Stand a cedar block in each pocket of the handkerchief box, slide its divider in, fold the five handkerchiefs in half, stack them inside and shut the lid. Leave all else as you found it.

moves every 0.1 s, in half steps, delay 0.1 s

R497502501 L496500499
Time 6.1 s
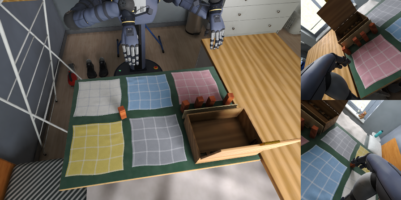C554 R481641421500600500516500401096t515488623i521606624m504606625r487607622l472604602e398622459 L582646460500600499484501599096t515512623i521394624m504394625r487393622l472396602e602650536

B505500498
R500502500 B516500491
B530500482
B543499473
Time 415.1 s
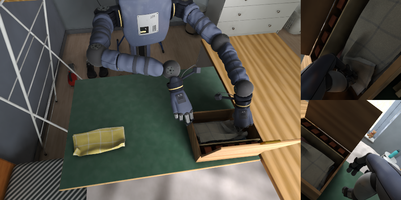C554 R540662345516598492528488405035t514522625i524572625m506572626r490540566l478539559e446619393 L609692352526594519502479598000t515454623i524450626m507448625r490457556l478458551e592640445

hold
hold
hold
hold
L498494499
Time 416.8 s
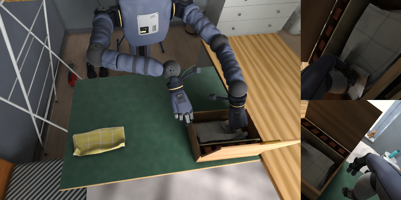C554 R540662345516598492528488405035t514522625i524572625m506572626r490540566l478539559e446619393 L602691351527594519503479598000t515455623i524450625m506448625r490458560l479460554e591640444

Lm500508496r500499497
Lt502483494i496510496m500508496l500499498
Lr500499498l500499498
Lr500499498
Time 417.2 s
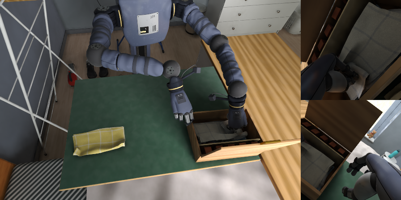C554 R540662345516598492528488405035t514522625i524572625m506572626r490540566l478539559e446619393 L602691351527594519503479598000t515453623i525452625m505449625r490458557l478459552e591641444

Lt503484493
L501500503m501508496
L501502503
hold
L500504500
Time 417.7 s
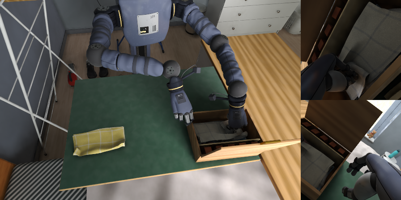C554 R540662345516598492528488405035t514522625i524572625m506572626r490540566l478539559e446619393 L602692351527594519503479598000t515452623i524451625m506449625r490457556l478459551e591641445

L500504500
hold
L502502501
L502504501
hold
L501506503
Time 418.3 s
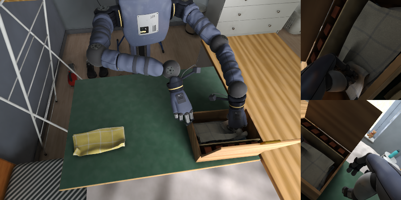C554 R540662345516598492528488405035t514522625i524572625m506572626r490540566l478539559e446619393 L602692351527595519503479598000t515452623i525451625m506449625r490457556l478459551e591641445

hold
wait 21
L506504502
L510504501502500501500
L516504503
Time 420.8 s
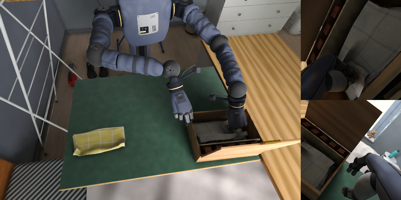C554 R540662345516598492528488405035t514522625i524572625m506572626r490540566l478539559e446619393 L602692351526595519503480598000t515452623i524451625m506449625r490457556l478459551e591641445

L518504502
L518506502500498500500
L512504502
L508504503
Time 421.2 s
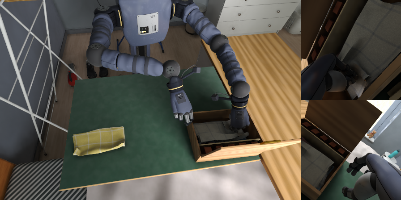C554 R540662345516598492528488405035t514522625i524572625m506572626r490540566l478539559e446619393 L605692351526595519503479598000t515452623i524451625m506449625r490457556l478459551e591641445

hold
hold
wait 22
L508504501
L514504503
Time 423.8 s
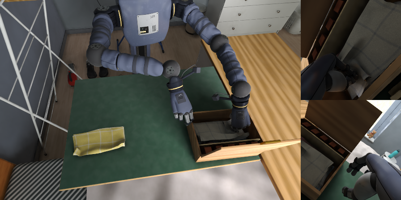C554 R540662345516598492528488405035t514522625i524572625m506572626r490540566l478539559e446619393 L606692352526595519502479598000t515452623i524451625m506449625r490457556l478459551e592641445

L518504504
L520504503
L518504502
L514504503
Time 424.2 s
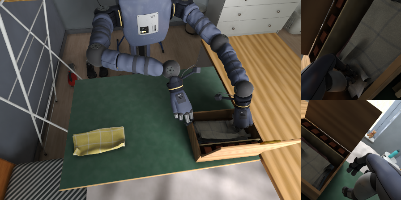C554 R540662345516598492528488405035t514522625i524572625m506572626r490540566l478539559e446619393 L609692352526595520502479598000t515452623i524451625m506449625r490457556l478459551e592641445

L510504501
hold
hold
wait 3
L502496501
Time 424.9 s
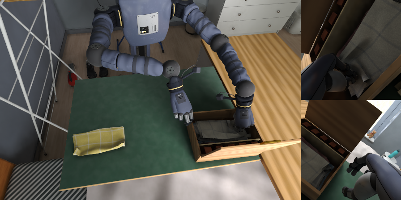C554 R540662345516598492528488405035t514522625i524572625m506572626r490540566l478539559e446619393 L610692352526595520502479598000t515452623i524452625m506449625r490457556l478459551e592640445

L501488498
L499480497
L493472495t502485493i496509496
L491462495499500502500t501492496i498503498m499503497r500501502l501500501
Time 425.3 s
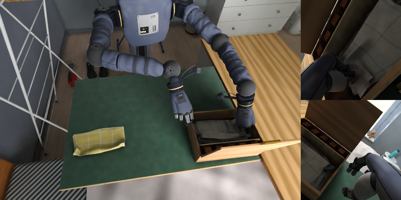C554 R540662345516598492528488405035t514522625i524572625m506572626r490540566l478539559e446619393 L610690352526595520502479598000t515452623i525451625m506449625r490457556l478459551e592639445

L489454494495498507500t500507500i500494500m500494499r500502506l501502503
L487448495493498513500t500517501i500488501m500488500r500502505l501502507
L484446497490498516500t500519502i501487501m500488501r500502507
L482446498490498518500t500514502i499490500m500492501
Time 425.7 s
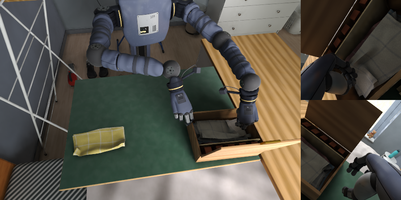C554 R540662345516598492528488405035t514522625i524572625m506572626r490540566l478539559e446619393 L607680350520597516502483598005t515461623i524443626m506441624r490459561l479461556e593636444

L480452497490498518500t500504500i499497499m500499500r500500504l500500502
L475460498490498518500t500508500i499492499m500493500r500500502
L475466500488498515500t500508500i500492500m500492500l500500501
L471470503488498515500t500508500
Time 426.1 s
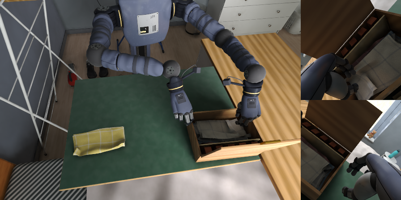C554 R540662345516598492528488405035t514522625i524572625m506572626r490540566l478539559e446619393 L602670350507599509502491600024t515472624i524434625m506433625r490460566l479461559e596634447

L466472505488500517500e523506519
L466476505488500515500
L468478506491500514500
L473482503492500512500
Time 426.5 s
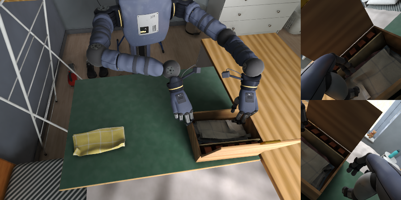C554 R540662345516598492528488405035t514522625i524572625m506572626r490540566l478539559e446619393 L595665350497600500502500600035t515478624i524429625m506428625r490460566l479461559e600636451

L480486503492500510500
hold
L497498501
hold
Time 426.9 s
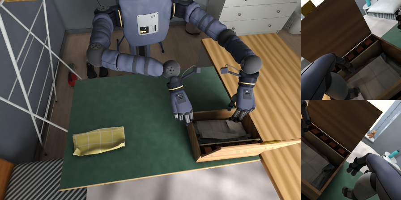C554 R540662345516598492528488405035t514522625i524572625m506572626r490540566l478539559e446619393 L591662350491600495502505600035t515478624i524429625m506428625r490460566l479461559e602638453

hold
R485500488500498500500 L479500493499496502500
R470500477500496500500 L460500488497492501500
R455502465500494500500 L440502483497492501500
R446502460500494500500 L433500480497490501500
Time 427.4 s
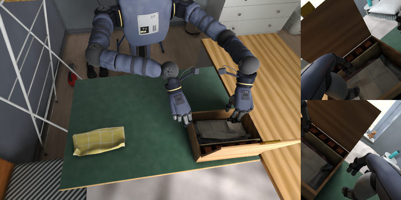C554 R538662343516598492530488405035t515522625i524572625m506572626r490540566l478539559e444619393 L588662349490599494499506600035t515478624i524429625m506428625r490460566l479461559e601638452

R441502456500494500500 L426502476497488501500
R440502453501494498500 L422502475497486501500
R439502451501494498500 L418502475496486501500
R437502450500494500500 L418502475496486501500e461496473
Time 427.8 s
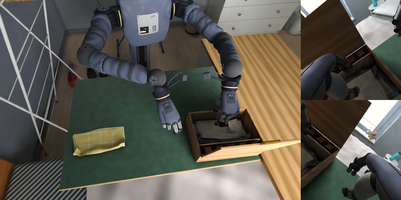C554 R526663334517598493534488407035t515522625i524572625m506572626r490540566l478539559e435620393 L572663344490599492491507599035t515478624i524429625m506428625r490460566l479461559e594639447

R440502453500494500500 L421502476497488503500e459492473
R444504455500494500500t500497500i500503500m500503500 L428502477497488503500t500504500i500496500m500497500
R447506458501494498500 L429506479497488501500
R447508458501494498500i500503500m500503500 L431508480496488501500t500503500
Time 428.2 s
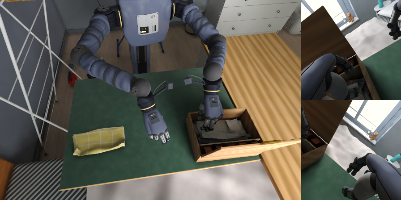C554 R513663323517598494538488408036t514521625i524572625m506572626r490540566l478539559e428622393 L556663338490599488481510598036t515479624i524428626m506427625r490460566l479461559e585638440

R447510458500494500500 L431510478496488501500
R447512458500494500500 L431514478497488501500
R450514461500494500500 L433514479497490501500
R455514465498494499500 L441512481497490501500
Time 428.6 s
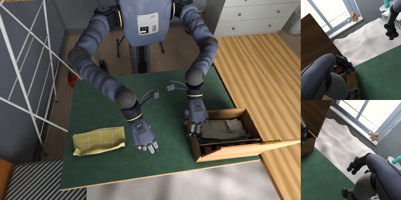C554 R502666314518598496542488410041t514519625i524575626m506575626r490540566l478539559e425625394 L541666333490598485473512595042t515482624i524425626m506425625r490460566l479461559e574639435

R464512470498496499500 L450510486497492501500e460486488
R472510477500498500500 L461508490497494501500e472480490
R485504488 L481504493e485486495
L494502498
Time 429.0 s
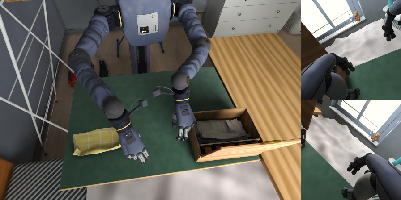C554 R494669307519598496545488411041t514519625i524575626m506575626r490540566l478539559e425627394 L530668330490598483467513593042t515482624i524425626m506425625r490460566l479461559e564636432

R500498500
hold
B500500499
B500500491
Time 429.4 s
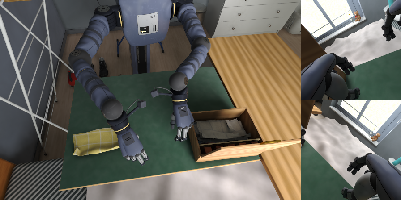C554 R493669307519598496545488412041t514519625i524575626m506575626r490540566l478539559e425627394 L529668329490598483467513593042t515482624i524425626m506425625r490460566l479461559e564636432

B500500475
R497500501 L496500501 B500500457
R491500501 B500500443
B500500435
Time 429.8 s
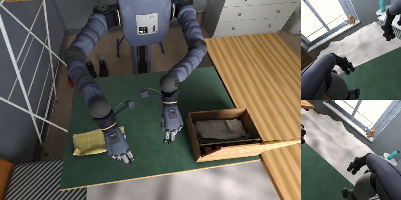C554 R476669307518598494537488408041t514519625i524575626m506575626r490540566l478539559e417627398 L513668326488598484475513596042t515482624i524425626m506425625r490460566l479461559e558636427

L497498501 B500500432
L500498500 B500500434
B500500442
B500500454
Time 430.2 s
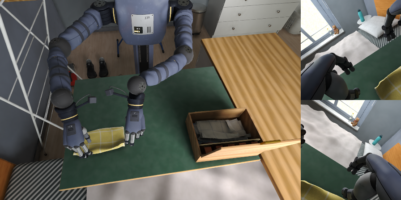C554 R436669314517598491518488402041t514519625i524575626m506575626r490540566l478539559e396627414 L476668325486598486494513599042t515482624i524425626m506425625r490460566l479461559e540636415

L502500501 B500500470
R504500499 L506500500 B500500487
R507500498 L509500499
R507500498
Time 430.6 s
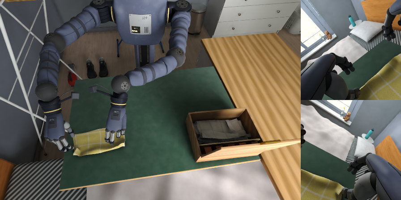C554 R421669318516598490511488401041t514519625i524575626m506575626r490540566l478539559e387627424 L462668326485598487502513599042t515482624i524425626m506425625r490460566l479461559e531636410

hold
hold
hold
hold
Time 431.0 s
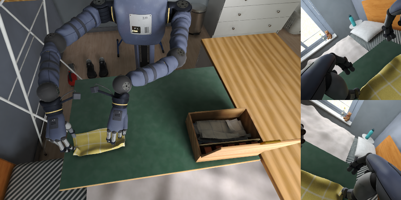C554 R422669318516598490511488401041t514519625i524575626m506575626r490540566l478539559e388627423 L463668326485598487501513599042t515482624i524425626m506425625r490460566l479461559e532636410

hold
R503514499 L500514500e501498498
R503530497 L501532498e506500500
R504546495 L503546497500502500500e507502498
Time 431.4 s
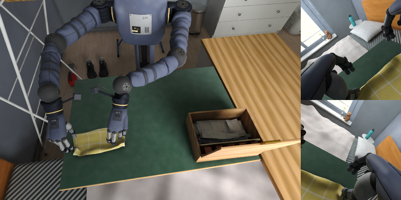C554 R422671318516598490511488401041t514519625i524575626m506575626r490540566l478539559e388628423 L463670326485598487501513599042t515482624i524425626m506425625r490460566l479461559e532636410

R506552496 L505552498e507504498
R508554496502498501500 L504556499502502501500e503506499
R505554498 L503556499e497510501
R504550495 L501552498
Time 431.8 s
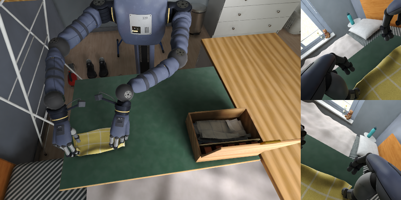C554 R423681317516598491512489401041t514519625i524575626m506575626r490540566l478539559e390633422 L464681325485598488503512599042t515482624i524425626m506425625r490460566l479461559e533636410

R503546497 L500546500500502500500
R501538498 L500538500
R502530501 L502532501
R502524501 L500524500
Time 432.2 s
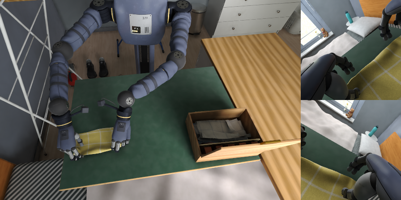C554 R424691316516598491512489401041t514519625i524575626m506575626r490540566l478539559e393637421 L464691325484598489504512599042t515482624i524425626m506425625r490460566l479461559e532640411

R499518502t501505500i500495500m500495500 L500518500t500495500i500505500m500504500
R499510502 L500510500m500505500
R500504500i500495500m500495500 L499504502t500495500i500505500m500505500
R500502500t500506499i500497499m500497499 Lm500501500
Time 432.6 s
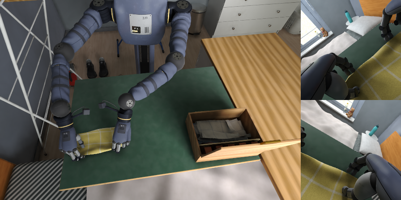C554 R424694316516598491512489401033t515523625i524571626m506571626r490540566l478539559e394639421 L464694325484598488504512599034t515478624i524429626m506429625r490460566l479461559e531643411

R499502502t501514497i499494499m500494498r500500497l501500498 L501502503t501490499i499505499m500504499r500500498l500500498
R499502502t501520495i499491498m500491497 Lt502483496i499508498m500507497r500500497
Rt501517495i499492498m500492497r500500497l501501497 L499502502t502481495i499510498m500510497l501500497
R501502503t501512496i500493498m500493498r500500497l501501497 L499502502t501486496i499508498m500508498r500500497
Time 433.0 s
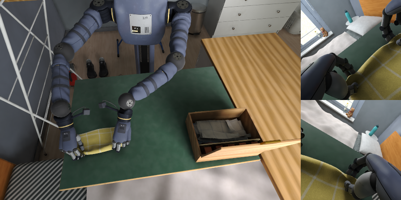C554 R424695316516598491512489401010t516538621i523564624m506564623r490540564l479539557e394639421 L464695326484598488504512599016t516465622i523436624m506435623r490460564l478461558e531643411

Rt501507498i500494499r500500497 Lt500492498i500506499m500506499r500500497l501499498
Rr500500497l500500498 Li500504499l501499498
Rt501505499m500498500r500500497l500500498 Lt500499500m500502500r500500497l500500498
Rt501507498i499492498m500496500l500500498 Lt500496499i500504499m500504499l500500498
Rt501508497i499491498m500495499r500501497l500501498 L500502500t500495498i499505499r500500497l500500498
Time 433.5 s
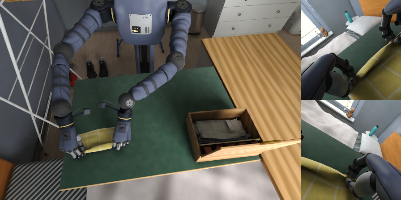C554 R424694317516598491512489401005t516541621i524563624m506560623r490540559l479540554e393639422 L464695326484598488504512599000t517456620i523442623m506441622r490460560l479460554e531643411

R497504501t501509497l500501498 Lm500504499l500499498
Lt500496499i499505499r500499498l500499498
R497506501t501507498m499497499r500501499l500501499 L500502500t500498500i500504500m500503500
Rt501505499i498493498m500498500 Lt500499501i500503500m500502501l500499499
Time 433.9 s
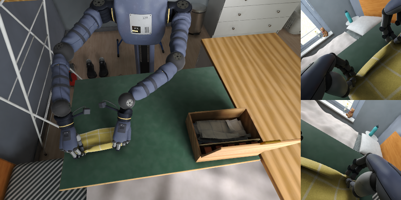C554 R424694317516598491512488401003t515542621i524562625m506557623r490541557l478541552e393639422 L464695326484598488504512599000t516457620i523442624m506443623r491460557l479459552e531643411

Rt502502500i498494499m500500501r499501499 Lt499501501i500502500m500501501r499499499
Rt502500500i499496499m500501501r499501499 Lt499502501i500501500
Rt502499501i499497500m500502501 Lt499503501r499498500l500500501
Rr500501501l501499501 Lt499503501m500499500r500499502l500501502
Rt500499501i500499500r500500502l501499502
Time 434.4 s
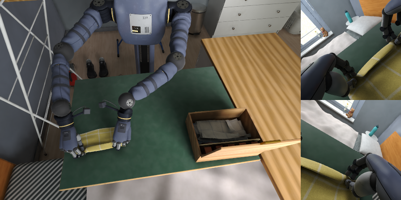C554 R424694317516598491512489401004t515540622i524560625m506557624r490542556l478542551e393639422 L464695326484598488504512599001t516459622i523443624m506443624r490458557l478458551e532643411

Ri500499500r500500503 Lr500501503l501501502
Rl500499502 Lt500502501i500499501m500499501l501501502
Rt500498501m500500501r500499502 Lt500502501r500501502
Rr500499502l500499502 Lt500503501i501498501r500500502l500501502
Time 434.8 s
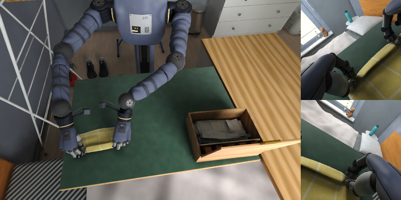C554 R424695317516598491512489401004t515539623i523559625m506558624r490542559l478540554e393640422 L464695326484598488504512599004t515462623i523444625m506442625r490459560l479460554e532643411

Rt500498501r500499503l501500502 Lt500502501i501499500r500500502
Rl501500502 Lr500500502l500500502
Rr500500502l501500502 Lr500501502
Rr500500502 Ll501500502
Rt500504499i500498500m500498500l500500502 Lt500497499i499502500m500502499
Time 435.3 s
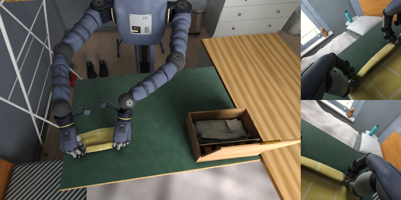C554 R424695317516598491512489401006t515538624i523558625m506558625r490541562l479540556e393640422 L464695326484598488504512599006t516463624i524443625m506442625r490459563l478460557e532643411

Rt501510497i499495499m500495498r500500499l500500499 Lt501490497i499505499m499505498r500500499l501500499
Rt502517493i499491497m500492496r500500497l500500498 Lt501483494i498508497m499508496r500500497l500500498
Rt502516493i499492497m499492496 Lt501484494i499508497m499508497
Rr500500497l501501498 Lr500500497l501499498
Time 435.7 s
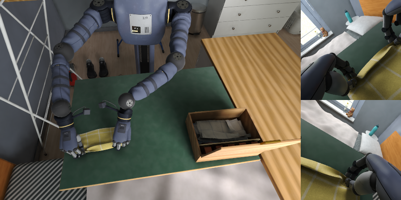C554 R424695317516598491512489401000t516543623i523556625m507556624r490541561l478540556e393640422 L464695326484598488504512599000t515459623i523445625m506444624r490460562l479460556e531643411

Rr500501497l501501498 Li499508497r500500497l501499498
Rl501501498 Ll501499498
Rr500501497l500500498 Lt502485494m500508496r500499497l500500498
Rl500500498 Ll500500498
R500496500l500501498 L500498500
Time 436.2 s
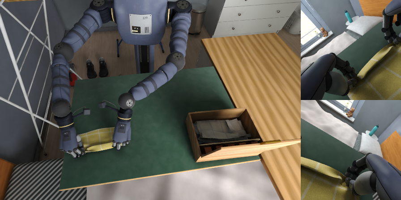C554 R424695317516598491512489401000t517544622i523556625m505554623r490542558l479541553e393640422 L464695326484598488504512599000t516459623i524445625m506444624r490460558l479460553e531643411

R499492502r500501499 L499492502501500498500i498509497r500499499l500499498
R499486502498500499500l500501499 L501486503
R501480504 L501480503r499499499
R501476504 L501478503r499499499
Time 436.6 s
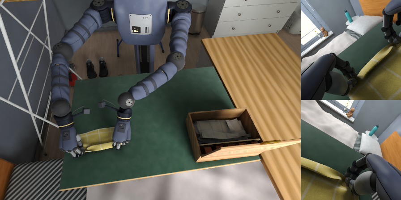C554 R424694317516598491512489401000t517544622i523556625m505554623r490542556l478542551e392639422 L464694326485598489504512599000t516459623i524445625m506445624r490458557l478459551e532642411

R501476504 L501478504
R501478504 L501478504r500499500
R499476508 L500476506
R499472510 L499472508e508480494
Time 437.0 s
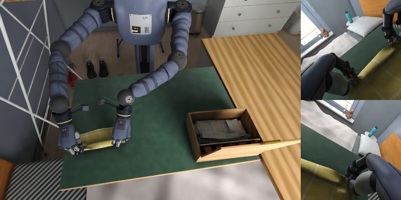C554 R424689318516598490512488401000t517544622i523556625m505554623r490543556l478542551e390637423 L464689327485598489504512599000t516459623i524445625m506445624r490458556l478459551e533640410

R498470512 L498470512
R500472513 L500470513
R499472515 L500472513
R500474513 L499474510
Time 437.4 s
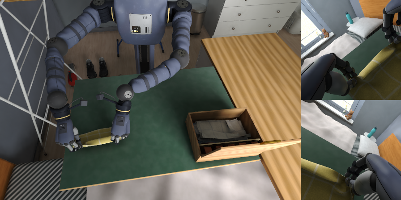C554 R423683320516598490512488401000t517544622i523556625m505554623r490543556l478542551e386634425 L464683329485598489504512599000t516459623i524445625m506445624r490457556l478459551e536637410

R500480511 L499480510
R499488508 L500486506
hold
R500498500
